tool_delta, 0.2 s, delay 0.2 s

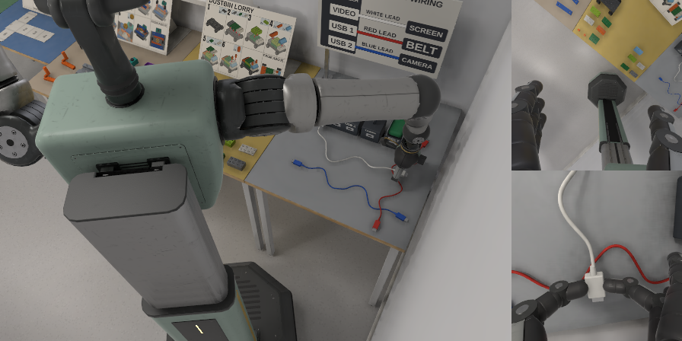R 379 1203 812, -1 100 5, 57 -4 82, 15, tips 0 -19 128, 23 89 139, 0 14 130, -23 91 138. L -491 551 994, 0 100 0, 100 0 6, 126, tips 0 76 145, 23 -74 147, 0 -74 147, -23 -74 147. Base. Camera 1938, -8 81 58, 100 10 0

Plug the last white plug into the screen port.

R521461497494497470485t500514491i500493504m500476484r500494504 L499500500500500500500 B500500500
